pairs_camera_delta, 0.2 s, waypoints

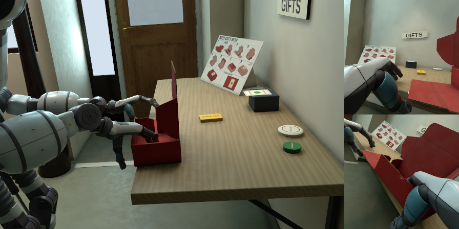R -118 142 1066, 28 86 44, 81 -45 37, 103, tips 21 -4 153, 30 120 155, 6 120 154. L -100 12 1405, 77 64 -10, -63 72 -28, 83, tips 21 -6 153, 30 -109 155, 6 -110 154. Base. Camera 517, -7 -93 -36

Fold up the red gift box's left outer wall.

R: position x=-1 y=+18 z=+5 rotation rx=-1.7 ry=-1.5 rz=+4.1 grip=-2 thumb thumb_x=+0 thumb_y=+0 thumb_z=+0 middle middle_x=+0 middle_y=-5 middle_z=+4 | L: position x=+2 y=-15 z=-19 rotation rx=-1.6 ry=-0.2 rz=+0.8 grip=+1 thumb thumb_x=+0 thumb_y=+1 thumb_z=+0 index index_x=+0 index_y=+0 index_z=+0 middle middle_x=+0 middle_y=+0 middle_z=+0 | base forward=+0 left=+0 turn_left=+0.0
